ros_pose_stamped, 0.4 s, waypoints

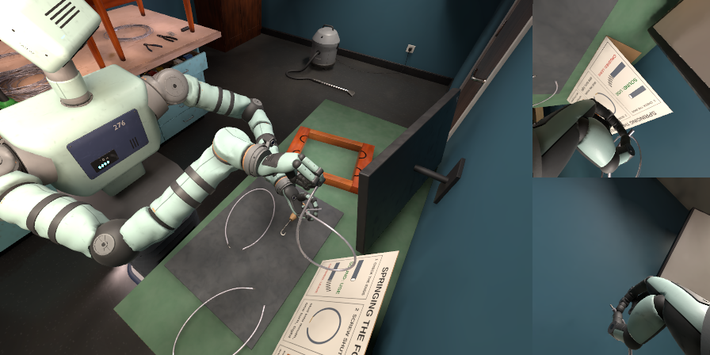R 638 111 476, 87 11 -48, 49 -17 86, 0, tips 15 31 91, 17 42 92, 5 37 59. L 620 213 257, 83 -16 54, -39 52 76, 0, tips 16 -31 92, 16 -42 92, 5 -38 52. Base. Camera 720 -182 834, -37 54 -76, 82 58 1
right_pose: {position: {x: 0.6383, y: 0.1114, z: 0.4755}, orientation: {x: 0.638, y: 0.575, z: 0.421, w: 0.291}}
right_gripper: {position: 0.0000}
right_thumb: {thumb_x: 0.0155, thumb_y: 0.0314, thumb_z: 0.0910}
right_index: {index_x: 0.0166, index_y: 0.0423, index_z: 0.0920}
right_middle: {middle_x: 0.0053, middle_y: 0.0365, middle_z: 0.0588}
left_pose: {position: {x: 0.6197, y: 0.2126, z: 0.2575}, orientation: {x: 0.294, y: 0.379, z: 0.393, w: 0.784}}
left_gripper: {position: 0.0000}
left_thumb: {thumb_x: 0.0157, thumb_y: -0.0306, thumb_z: 0.0916}
left_index: {index_x: 0.0162, index_y: -0.0424, index_z: 0.0921}
left_middle: {middle_x: 0.0055, middle_y: -0.0377, middle_z: 0.0524}
base: {forward: 0.0000, left: 0.0000, turn_left: 0.000}

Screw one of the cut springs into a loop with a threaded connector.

right_pose: {position: {x: 0.6357, y: 0.1038, z: 0.4806}, orientation: {x: 0.636, y: 0.579, z: 0.417, w: 0.295}}
right_gripper: {position: 0.0002}
right_thumb: {thumb_x: 0.0148, thumb_y: 0.0364, thumb_z: 0.0881}
right_index: {index_x: 0.0169, index_y: 0.0375, index_z: 0.0891}
right_middle: {middle_x: 0.0053, middle_y: 0.0365, middle_z: 0.0587}
left_pose: {position: {x: 0.6197, y: 0.2128, z: 0.2568}, orientation: {x: 0.359, y: 0.264, z: 0.463, w: 0.766}}
left_gripper: {position: 0.0004}
left_thumb: {thumb_x: 0.0190, thumb_y: -0.0553, thumb_z: 0.0720}
left_index: {index_x: 0.0213, index_y: -0.0211, index_z: 0.0722}
left_middle: {middle_x: 0.0055, middle_y: -0.0377, middle_z: 0.0523}
base: {forward: 0.0001, left: -0.0002, turn_left: 0.000}
